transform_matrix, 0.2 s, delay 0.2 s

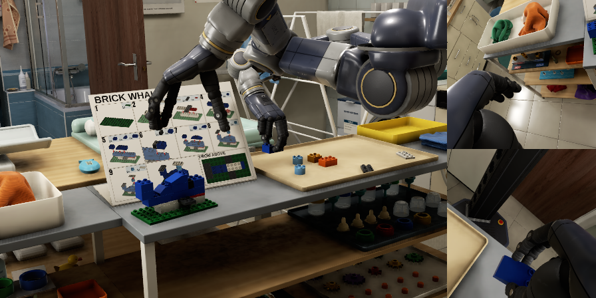R 434 -200 122, -1 0 -100, -85 53 0, 26, tips 15 25 124, 24 67 125, 7 66 125, -10 42 56, -22 42 51. L 401 333 292, 0 0 -100, -100 0 0, 96, tips 15 12 123, 21 -106 124, 4 -106 125, -13 -107 122, -28 -104 102. Base. Camera -20 1170 487, 39 -89 -25, -92 -39 -3
right matrix: -0.526 -0.850 -0.006 0.434 -0.850 0.526 -0.005 -0.200 0.007 0.002 -1.000 0.122; gripper: 0.026; thumb: 0.015 0.025 0.124; index: 0.024 0.067 0.125; middle: 0.007 0.066 0.125; ring: -0.010 0.042 0.056; little: -0.022 0.042 0.051
left matrix: 0.000 -1.000 -0.002 0.401 -1.000 0.000 0.003 0.333 -0.003 0.002 -1.000 0.292; gripper: 0.096; thumb: 0.015 0.012 0.123; index: 0.021 -0.106 0.124; middle: 0.004 -0.106 0.125; ring: -0.013 -0.107 0.122; little: -0.028 -0.104 0.102
base: 0.000 0.000 0.000

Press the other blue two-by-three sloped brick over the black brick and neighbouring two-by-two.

right matrix: -0.512 -0.859 0.001 0.468 -0.859 0.512 -0.002 -0.108 0.001 -0.002 -1.000 0.137; gripper: 0.011; thumb: 0.017 0.047 0.118; index: 0.022 0.056 0.122; middle: 0.006 0.054 0.121; ring: -0.010 0.043 0.056; little: -0.021 0.042 0.051
left matrix: 0.000 -1.000 -0.002 0.400 -1.000 0.000 0.003 0.333 -0.003 0.002 -1.000 0.292
